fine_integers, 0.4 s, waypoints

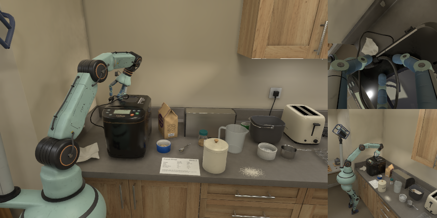R 516 -82 316, -17 46 -87, 32 -81 -49, 46, tips 0 -31 146, 27 16 147, -27 15 146. Base. Camera -655 -469 699, 93 7 -37, 7 -100 -1
51646,-8183,31638,-25842,-4962,1165,4650,0,-3142,14629,2726,1585,14691,-2669,1534,14640,0,0,0

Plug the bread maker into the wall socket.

50818,-7844,31638,-25269,-8567,2073,4651,0,-3119,14622,2746,1602,14684,-2666,1520,14646,32,42,-1
